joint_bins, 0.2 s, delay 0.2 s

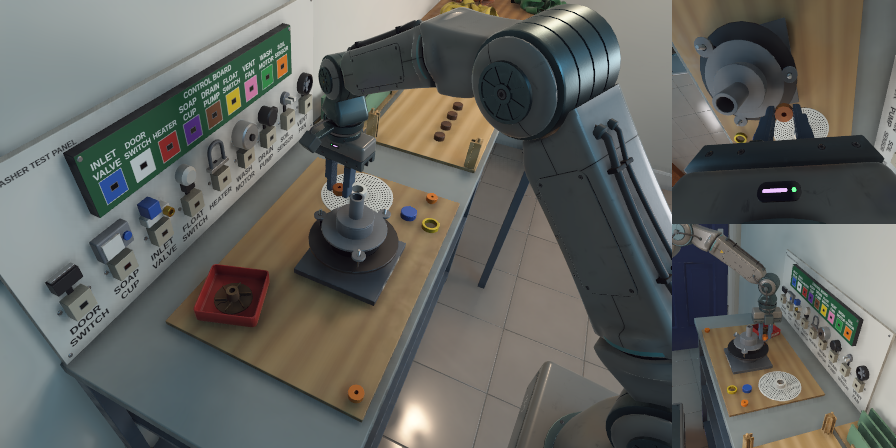R joints 14 39 -13 82 9 60 -117, 605 -222 991, 1 0 -100, 100 -3 1, 25. Torso joints 531. Base. Camera 275 358 1527, 36 -63 -69, -85 -53 4

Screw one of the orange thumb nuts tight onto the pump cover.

133 129 139 129 121 125 95 1 128 128 128 128
